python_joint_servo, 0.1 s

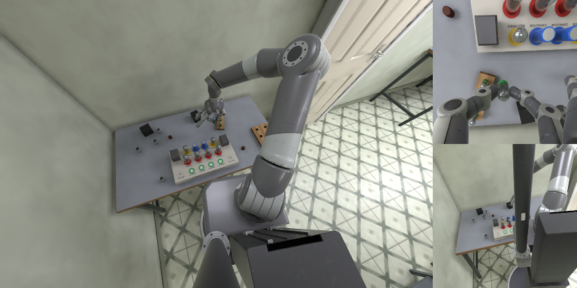R joints 32 49 51 106 -63 57 -69, 593 71 991, 0 4 -100, -9 99 4, 16, tips 0 -23 176, 30 109 169, 0 16 178, -30 107 170. Torso joints 876. Camera 5 146 1727, 48 -8 -87, -16 -99 0
arm.servo_j([0.561, 0.858, 0.892, 1.841, -1.097, 0.999, -1.196])
arm.gripper.move(0.016)
arm.move_thumb(0.000, -0.023, 0.176)
arm.move_index(0.030, 0.109, 0.169)
arm.move_middle(0.000, 0.016, 0.178)
arm.move_ring(-0.030, 0.107, 0.170)
torso.move(0.876)

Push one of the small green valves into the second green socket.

arm.servo_j([0.589, 0.772, 0.947, 2.003, -1.067, 0.936, -1.126])
arm.gripper.move(0.002)
arm.move_thumb(0.000, -0.019, 0.174)
arm.move_index(0.030, 0.106, 0.170)
arm.move_middle(0.000, 0.010, 0.176)
arm.move_ring(-0.030, 0.105, 0.171)
